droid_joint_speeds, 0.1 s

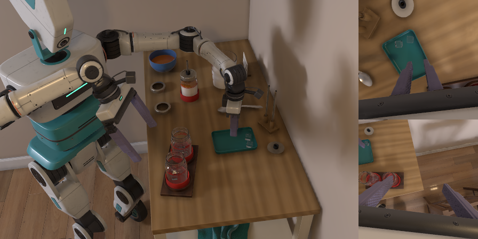R joints 127 26 -96 90 -73 80 -140, 518 -51 372, 38 18 -90, 43 -90 0, 128. L joints 84 49 -82 73 -95 92 -129, 549 360 105, 0 0 -100, 46 -89 0, 29. Torso joints 350. Base. Camera 1151 -548 1163, -52 53 -67, 76 64 -8

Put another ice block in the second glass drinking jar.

[0.00, 0.00, 0.00, 0.00, 0.00, 0.00, 0.00, 0.00, -0.09, -0.02, -0.01, -0.71, -0.04, -0.17, -0.94, 0.78, 0.000, 0.000, 0.000, 0.00]
